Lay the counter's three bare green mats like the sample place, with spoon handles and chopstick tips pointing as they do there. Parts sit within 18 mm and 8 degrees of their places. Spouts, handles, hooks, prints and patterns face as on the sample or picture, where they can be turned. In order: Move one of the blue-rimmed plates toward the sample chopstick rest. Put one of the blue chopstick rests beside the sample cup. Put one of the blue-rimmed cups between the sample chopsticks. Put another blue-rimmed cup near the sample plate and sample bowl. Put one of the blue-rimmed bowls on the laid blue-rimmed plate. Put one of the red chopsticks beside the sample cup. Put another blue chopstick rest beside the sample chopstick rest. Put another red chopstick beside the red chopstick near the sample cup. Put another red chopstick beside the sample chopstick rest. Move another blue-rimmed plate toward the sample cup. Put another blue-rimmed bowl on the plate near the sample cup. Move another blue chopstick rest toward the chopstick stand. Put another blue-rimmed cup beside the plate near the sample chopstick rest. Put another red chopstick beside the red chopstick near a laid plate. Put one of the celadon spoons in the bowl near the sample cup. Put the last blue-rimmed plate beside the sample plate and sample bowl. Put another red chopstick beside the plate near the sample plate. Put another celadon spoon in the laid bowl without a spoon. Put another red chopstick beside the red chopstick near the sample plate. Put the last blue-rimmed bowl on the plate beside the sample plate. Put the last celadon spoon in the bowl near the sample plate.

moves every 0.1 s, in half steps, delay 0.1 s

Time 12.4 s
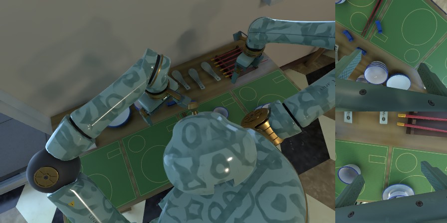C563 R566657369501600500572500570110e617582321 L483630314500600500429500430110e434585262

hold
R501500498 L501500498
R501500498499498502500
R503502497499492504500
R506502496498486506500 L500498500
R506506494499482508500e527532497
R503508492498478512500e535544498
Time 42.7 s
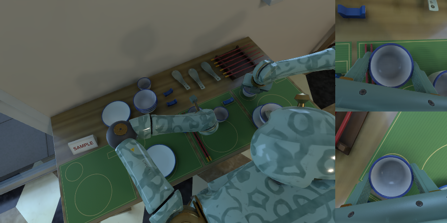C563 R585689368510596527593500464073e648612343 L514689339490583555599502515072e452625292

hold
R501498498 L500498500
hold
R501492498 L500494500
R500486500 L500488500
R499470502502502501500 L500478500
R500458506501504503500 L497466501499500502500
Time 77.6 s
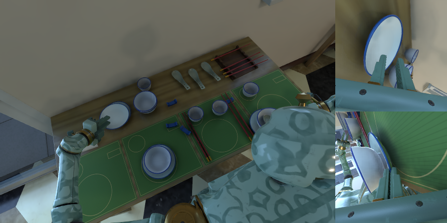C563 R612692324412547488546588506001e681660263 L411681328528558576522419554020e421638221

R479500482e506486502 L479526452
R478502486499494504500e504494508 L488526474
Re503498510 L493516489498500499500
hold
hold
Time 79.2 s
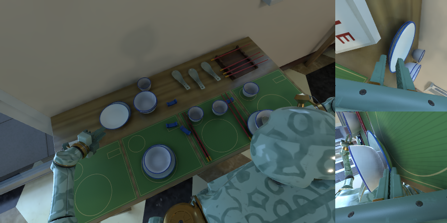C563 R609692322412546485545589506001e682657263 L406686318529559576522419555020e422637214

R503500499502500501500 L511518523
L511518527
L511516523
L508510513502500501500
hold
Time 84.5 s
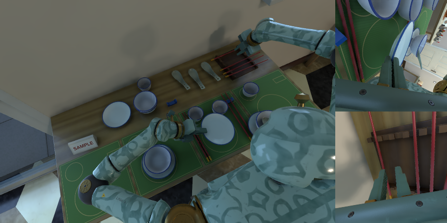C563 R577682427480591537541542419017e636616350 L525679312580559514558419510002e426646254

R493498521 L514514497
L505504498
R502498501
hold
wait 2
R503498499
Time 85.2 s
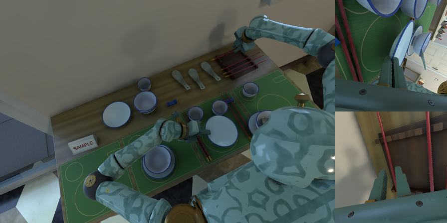C563 R575683431484591538539541417017e627617353 L527682311580559512558419508002e428649257

hold
R502498501
hold
hold
hold
R497512503500502500500 L499510497
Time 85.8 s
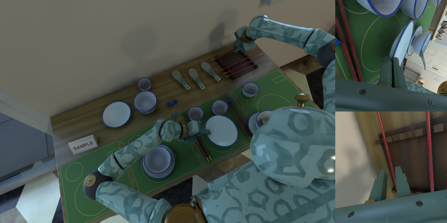C563 R576683431484591538539541417017e627617353 L527682312580559513558419508002e428649257

R493526508498502499500 L499524496
R491540514 L499536496501500498500
R491542514 L499538497
R494534511 L499530497
R495518507 L501518498
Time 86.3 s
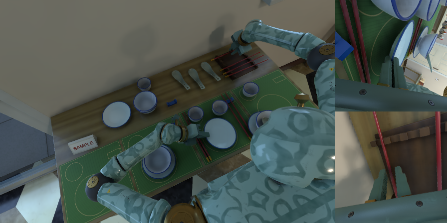C563 R574691434485592537538540417017e622622354 L527689311580558513557419508002e429652256

R499506504 Le501496504
hold
L501502498
hold
R501498498500500500483 L501502498501500504515
hold
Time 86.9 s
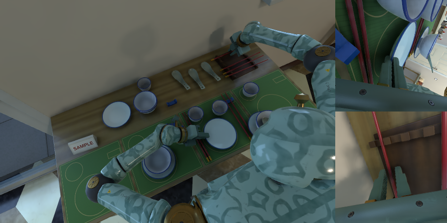C563 R573693434485592537538540417017e620624355 L527691311581557513556418508002e428653255

hold
hold
hold
R502494501 L498500499
R501486498 L494502498
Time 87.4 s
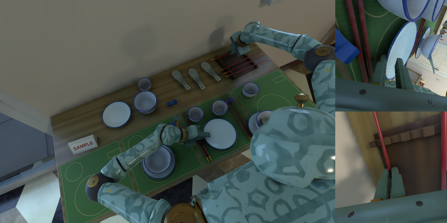C563 R573693434485592537538540417005e620624355 L527691311580558513558419508017e429653256

R494470487500496500500e506474496 L488502498
R485458471501490498500 L482500496
R466456445499482496500 L479496494
R454468422496474492500 L476494496
R442474407495468490500 L475486498
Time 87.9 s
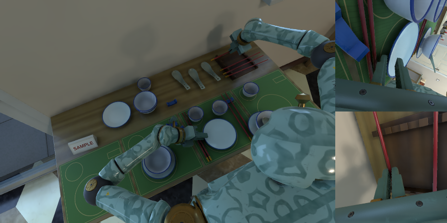C563 R570686429484592536544540420005e623617353 L524692310580558513558419508017e427652253

R438476399495464490500 L475478498499500502500
R438478395497464490500 L471468503499498504500
R438480395497464490500e493462491 L464464511496494505500
R437480397495464490500e481464493 L451464519495492509500
R437480397495464490500 L440466525495490513500
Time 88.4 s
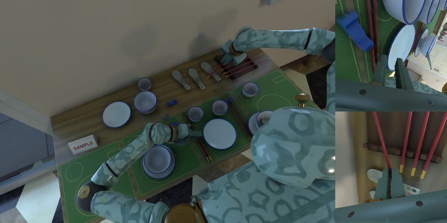C563 R555680403482594529570533436005e625608351 L516685311579560514559420510017e425647249

R437478397495464490500 L432472531494488517500
R440482396496464488500 L427478533494486517500
R437484397496464488500 L424482534492484516500
R436488394495464490500 L422482534491484518500
R437494397497464490500 L422484534493484519500
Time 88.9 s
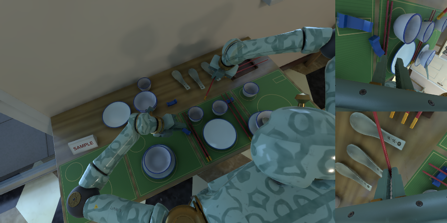C563 R539675376484597520589523461005e616601350 L498678318568571518567429522017e423639246

R437498397497464490500 L423484536493486519500
R437502397497464490500 L424484534493486519500
R437506397495466490500 L424484534493484519500
R439508397495466490500 L422484534493484519500
R439510397497464490500 L421484536493484519500
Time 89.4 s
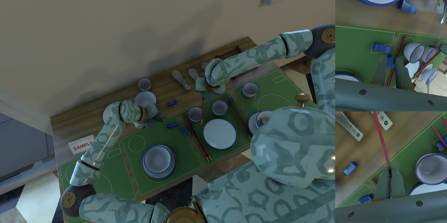C563 R523675349487598513599514491005e599597347 L477674327553582521574443536017e423633247

R439512397497464490500 L421486536493486519500
R440514400497466490500 L421490536493486519500
R441524403496468492500 L421494536494484517500
R445534406496468492500 L423498536494484517500e511474529
R449546416496470492500 L431500533494486517500
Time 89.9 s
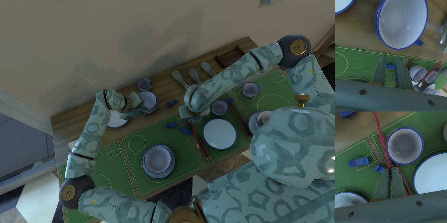C563 R507679323493599508597505522005e576599340 L456671336537590521575457550017e424627253

R458554428498474493500 L442500526495488515500
R471556451497484497500 L459502519496492511500
R484550473498492499500 L474500512497494508500
R494534492
R501518498
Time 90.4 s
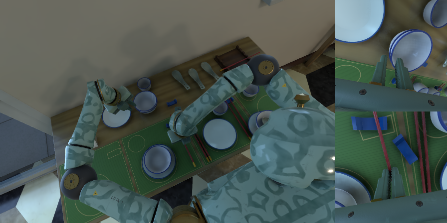C563 R498692307498600504592500540005e560609334 L442672342525595520574468559017e427623259

R501508498 L501498498
hold
hold
R502498501
R502498501500500500510 L501500498500500500509
R502498501500500500508
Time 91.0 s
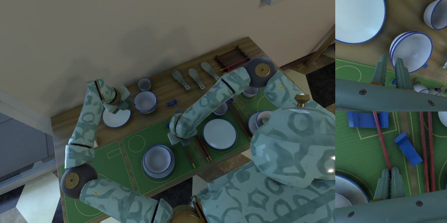C563 R498695306497600504592501540005e559610334 L442672342524595520574469559017e427623259

hold
hold
R501498498
R501494498
R501488498
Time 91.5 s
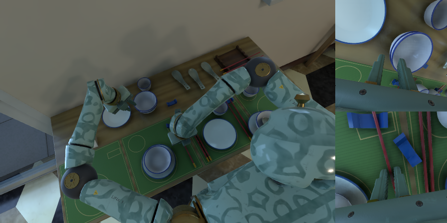C563 R498695306497600504592501540013e559610334 L442672342524595520574469559026e427623259

R499476502
R500464506
R495456526504500501500
R489452547506500502500
R485458571508500503500
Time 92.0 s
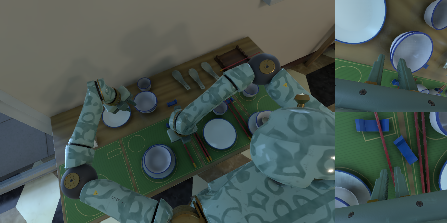C563 R498688309497600505591501540013e561607334 L442672342524595520574469559026e427623259

R483466589509500503500
R481474601509500503500 L502498501
R478476603511500504500
R477480605511500504500
R481484601511500504500
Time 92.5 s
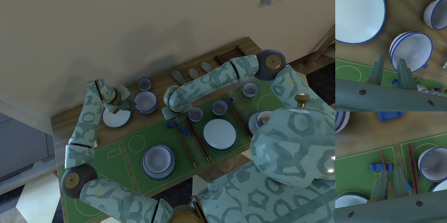C563 R492680332494599513591500540013e565606337 L442672342524595520574469559026e427623259

R481490600511502504500
R482492591511502506500
R485496565509500505500
R490498541
R494498517
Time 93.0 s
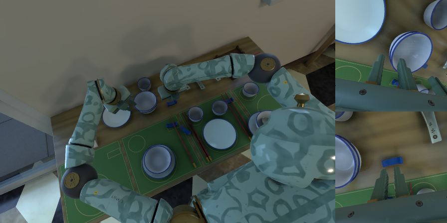C563 R487677356491597521592500540013e564612339 L442672342524595520574469559026e427623259

R499498504502500501500
hold
hold
R501506498500500500540 L504506501
R501516498500500500540 L508512503
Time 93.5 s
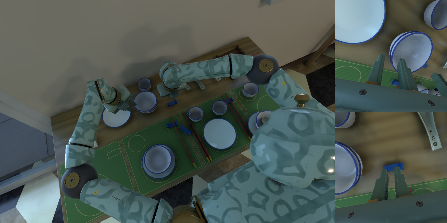C563 R487677358490597522592500540013e564613338 L442672342524595520574469559026e427623259

R501524498502502501540 L511524506
R503530499502502501525 L513530507
R503534497e497510501 L511530506
R503540499 L509524505
R501548498 L506516502
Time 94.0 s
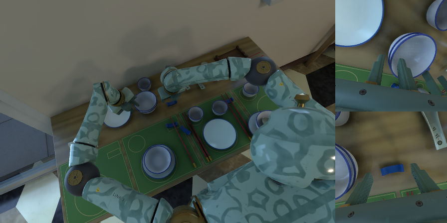C563 R487684358490597523592500539074e563616339 L444678344524595519574469559026e427626260

R501552498 L504508501
R501540498 L502504501
R501524498
R501510498
hold
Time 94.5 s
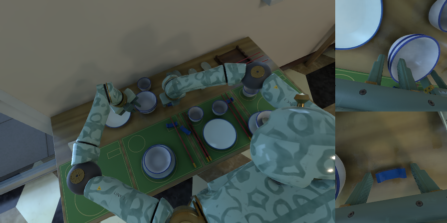C563 R487695358490597523592500539074e562622339 L445681344524595520574469559026e427627261

hold
hold
R501498498500500500460 L501498498500500500474
R501498498500500500460
R500498500500500500460
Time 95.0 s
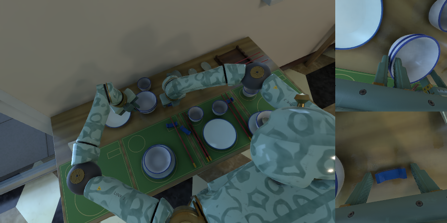C563 R487696357490597523592500539060e562622339 L445681344524595519574469559003e427627261

R500498500500500500490
R501496498500500500490 L499496497
R501490498500500500490 L499494497
R510480501 L501484498
R528472504 L503472499
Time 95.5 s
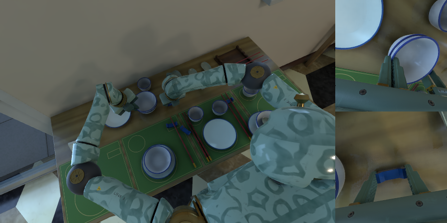C563 R487694358490597522592500539053e562622339 L445680344524595519574469559003e427627261

R556468509 L503458499502502501500
R584468515 L504442499
R602470517e597454537 L515438495500504500500
R612470519e602452530 L529442489500508500500
R612470519e604464524 L547458481500512500500
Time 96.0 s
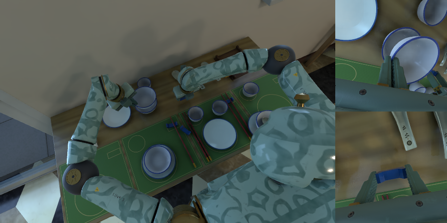C563 R505687362490597523592501539053e578613347 L446668344524595519576469558003e428622261

R612472521e606474519 L564474474500516500500
R613476522 L577486470501520498500
R616480520 L582494466501522498500
R616482520 L585498465501524498500
R616484520 L586500467500524500500
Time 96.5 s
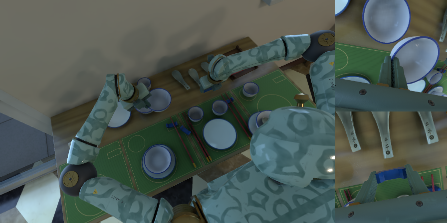C563 R534680368490597523592501539053e607606352 L465663337527595515584469544003e428619260

R615484522 L586502467498524499500
R615486522499498497500 L584502466499524497500
R615486522 L585502465501524498500
R614488520 L582500466501522498500
R616490520 L584500468500522500500
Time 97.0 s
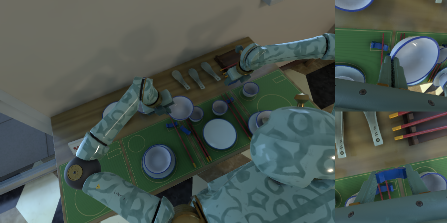C563 R563677374490597522592500540053e636607348 L487664329530595509592469525003e430620264

R616496520 L584500468500522500500
R615500522500500500500 L582504468500522500500
R615504522e582534444 L580508467501524498500e527498537
R613512522 L580514467499522497500
R612522521 L579520469499522497500
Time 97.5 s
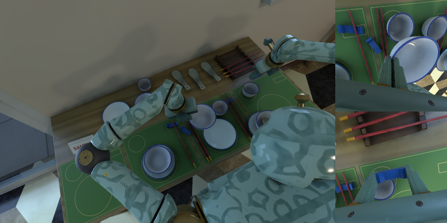C563 R593676380490597522591501541053e661616335 L509666322530595502595469506003e435619273

R610532520 L574528471501520498500
R608536519501500498500 L566536475500518500500
R604540518 L552540478500516500500
R592544516 L538542484501512498500
R570544512 L520540490
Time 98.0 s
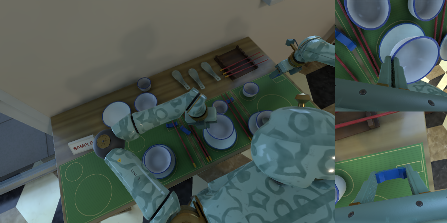C563 R621686386490597522591500541053e674627321 L526675316530595497595470490003e444623284

R542542509 L508532494
R518536502 L503522497
R506522500 L500512500
R501510498 L500506500
L498502499500500500500
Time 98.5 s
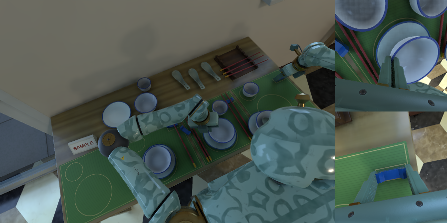C563 R629695388491597522591500541053e677630318 L528682315531595497594469489003e445628286

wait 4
R498498499
hold
hold
hold
R500498500500498500517 L501500498499500502523
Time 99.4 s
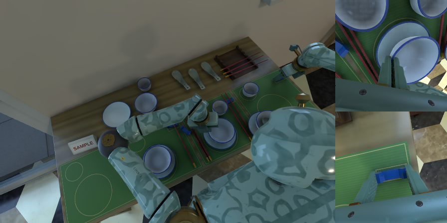C563 R629695387491597522591500541053e677630318 L528682315531595496594468489003e445628286

hold
R500498500500500500500
hold
R501496498 L500498500
R501490498 L498494499
R498478499500502500500 L496486501
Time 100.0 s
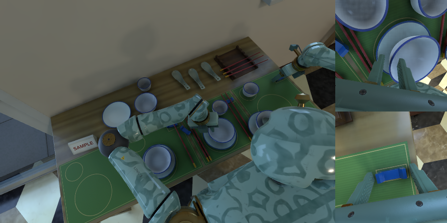C563 R629695388491597522591500541070e677630318 L528682315531595496594469489026e445628286

R493464502500506500500 L490476503502500501500
R484458509500514500500 L481470512504502501500
R475460517500526500500 L468468525506502500500
R465468521498534499500 L454468541510502501500
R461478524498538499500e469468544 L442472556516504504500
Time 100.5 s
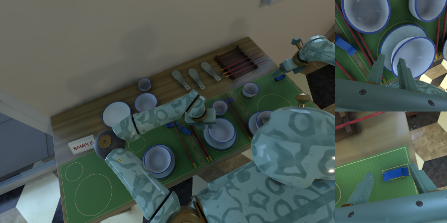C563 R625687390493597523595500531070e675628321 L524677318530595498594470488026e443624284

R459484526500540500500e462464546 L434476566518504504500
R459486526499540502500e462466542 L429480568520504505500
R459488526499540502500 L429482568519504507500
R459488526500540500500 L428484570519504507500
R461488526500540500500 L428486570520504505500
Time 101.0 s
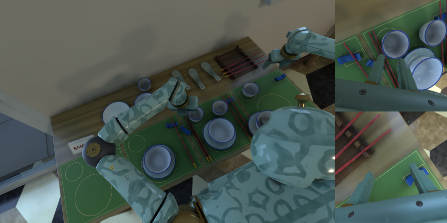C563 R615682396501597523600500496070e665620332 L506671334527596511595476480026e438620278

R459486526500540500500 L428488570520504505500
R459484526500542500500 L428490570520504505500
R459484526500542500500 L428490570520504505500
R461486526499540502500 L428494570520504505500
R459486526499540502500e442490530 L428496570520504505500
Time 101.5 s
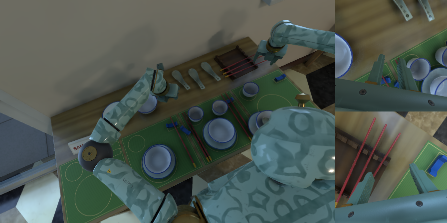C563 R604679403510597521591500459070e650613342 L487668352523594526595484473026e437620275

R459486526500540500500 L428496572520504505500
R459486526500540500500 L428498572520504505500
R459488526500540500500 L430500571520504505500
R459490526500540500500 L431502569520504505500
R461490526500538500500 L431502567520504505500
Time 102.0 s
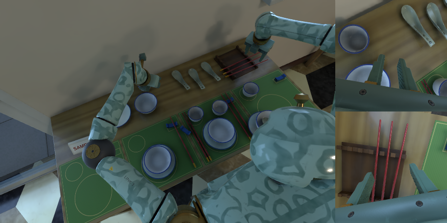C563 R593676410516597515571499429070e633610349 L467668370521589540594493467026e438623278

R461490524500538500500e434512517 L437504564520502505500
R467492520502532501500 L449504552516502504500
R478496513502522501500 L469504533510502501500
R489496507502512501500 L483500517506500502500
L495498507
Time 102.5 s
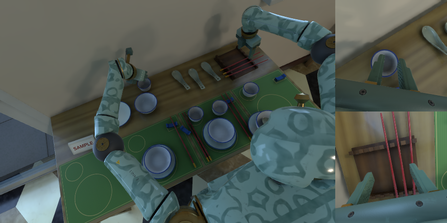C563 R584675416520597510546500411070e617611353 L452669384519584551593501463026e442627283

L501498503502500501500
R500498500500500500500
hold
L501498498
hold
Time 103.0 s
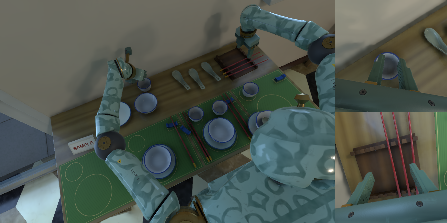C563 R583674416520597510544500410070e616612353 L451669385519583552593502463026e443627284

R501498498
hold
R503498499
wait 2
L501498498
hold
R501500498500500500460 L501498498500500500540
R501506498500500500460 L501504498500500500540
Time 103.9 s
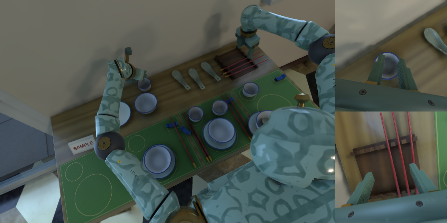C563 R583674416520597510544500410070e616612353 L451669385519583552593502463026e443627284

R501512498500500500460 L500512500500500500540
R501520498499500502484 L500520500500500500530
R501526498 L500522500
R501530498 L500524500
R499530497 L498528499
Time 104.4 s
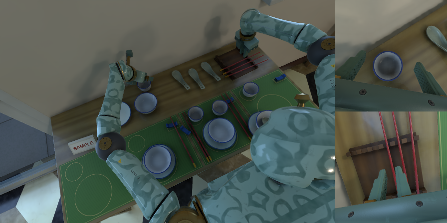C563 R584679416519598510544500410018e617614354 L451673385519584552593502463095e443629284

R501536498 L501538498
R501542498 L501546498
R501542498500498500500 L501550498
R501538498 L500546500
R501526498500500500500 L500534500
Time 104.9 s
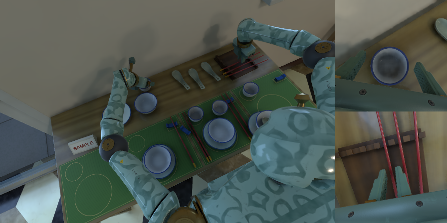C563 R583690416519598510545500411018e617619355 L451685385519584552593502463095e443635284

R501514498 L501520498
R500504500 L501508498
hold
hold
hold
R501498498500500500482 L501498498500500500460
